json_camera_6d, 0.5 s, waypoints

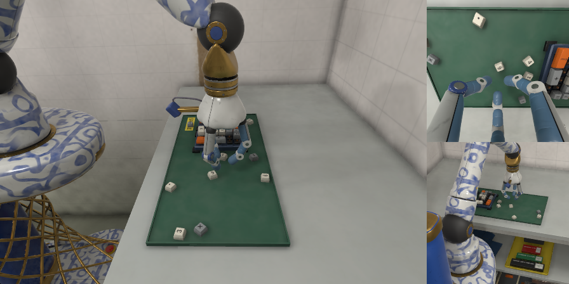R 18 35 524, 3 84 54, 52 -47 71, 26, tips 0 -21 147, 18 11 147, -18 10 146. Base. Camera 372, -3 -84 -54
{"arm": {"position": [0.018, 0.035, 0.524], "rotation": [-0.854, -0.261, 0.450, 0.519, -0.473, 0.712], "gripper": 0.026, "thumb": [0.000, -0.021, 0.147], "index": [0.018, 0.011, 0.147], "middle": [-0.018, 0.010, 0.146]}, "base": [0.000, 0.000, 0.000]}

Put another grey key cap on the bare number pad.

{"arm": {"position": [-0.019, 0.112, 0.416], "rotation": [-0.880, -0.234, 0.414, 0.475, -0.481, 0.737], "gripper": 0.026, "thumb": [0.000, -0.021, 0.147], "index": [0.018, 0.011, 0.147], "middle": [-0.018, 0.011, 0.146]}, "base": [0.000, 0.000, 0.000]}
